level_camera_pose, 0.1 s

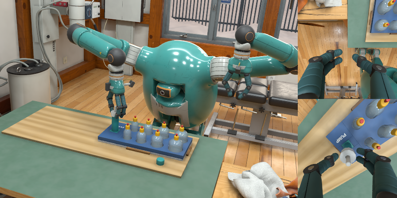R -105 571 1297, 0 100 0, 55 0 -83, 43, tips 0 -31 145, 12 30 147, -12 30 146. L 372 447 1261, 0 100 0, -92 0 39, 24, tips 0 21 145, 12 -20 146, -12 -20 146. Base. Camera 690, 2 36 93, 100 -6 0
R474643574500600500555500417043t500500500i500500500m500500500 L593612565500600500408500539024t500500500i500500500m500500500 B500500500

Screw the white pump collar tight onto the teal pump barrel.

R474643574500600500586500449044i500501500m500501500 Lm500499500
